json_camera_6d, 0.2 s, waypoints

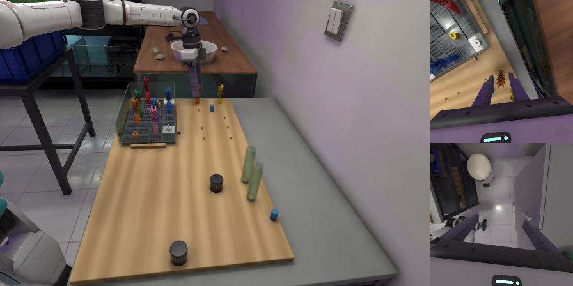R -113 321 -20, -6 80 59, -8 59 -80, 128. L -67 -203 967, 7 82 57, 20 -57 80, 42. Base. Camera 486, 6 -80 -59
{"right": {"position": [-0.113, 0.321, -0.020], "rotation": [0.995, 0.095, -0.027, -0.078, 0.588, -0.805], "gripper": 0.128}, "left": {"position": [-0.067, -0.203, 0.967], "rotation": [-0.976, -0.057, 0.210, 0.205, -0.570, 0.796], "gripper": 0.042}, "base": [0.000, 0.000, 0.000]}

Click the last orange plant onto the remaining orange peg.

{"right": {"position": [-0.113, 0.321, -0.020], "rotation": [0.995, 0.095, -0.027, -0.078, 0.588, -0.805], "gripper": 0.128}, "left": {"position": [-0.068, -0.200, 0.970], "rotation": [-0.976, -0.056, 0.211, 0.205, -0.570, 0.795], "gripper": 0.002}, "base": [0.000, 0.000, 0.000]}
